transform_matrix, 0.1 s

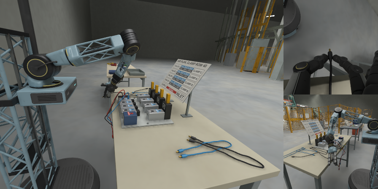R 386 474 844, -43 41 -80, -10 86 50, 12, tips 0 -20 176, 30 125 157, 0 15 178, -30 123 158. Base. Camera 377 -852 1309, 27 91 -32, 96 -27 5
matrix: -0.896 -0.101 -0.433 0.386 -0.296 0.862 0.412 0.474 0.331 0.497 -0.802 0.844; gripper: 0.012; thumb: 0.000 -0.020 0.176; index: 0.030 0.125 0.157; middle: 0.000 0.015 0.178; ring: -0.030 0.123 0.158
base: 0.000 0.000 0.000

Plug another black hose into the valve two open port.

matrix: -0.896 -0.101 -0.432 0.386 -0.296 0.861 0.413 0.474 0.330 0.498 -0.802 0.844; gripper: 0.000; thumb: 0.000 -0.015 0.175; middle: 0.000 0.008 0.176; ring: -0.030 0.125 0.157
